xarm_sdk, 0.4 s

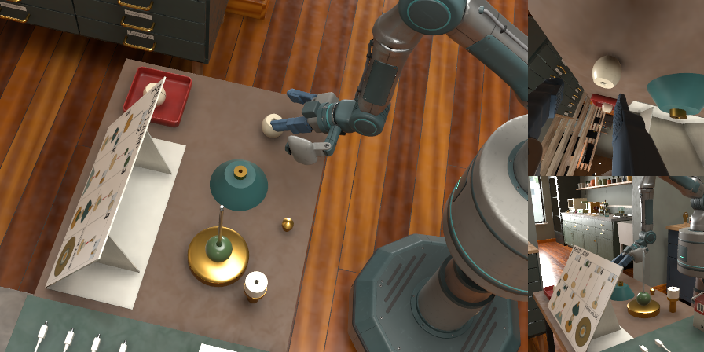R 588 154 846, 74 20 -65, -27 96 -1, 76. Base. Camera 187 976 2241, 22 -43 -88, -81 -58 8
arm.set_servo_cartesian([587.5, 154.0, 846.4, -179.1, 49.7, -163.6])
arm.set_gripper_position(714)
base.move(0.0, 0.0, 0.0)

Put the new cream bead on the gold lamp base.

arm.set_servo_cartesian([606.3, 161.6, 802.6, -179.1, 49.7, -163.4])
base.move(0.0, -0.1, 0.0)
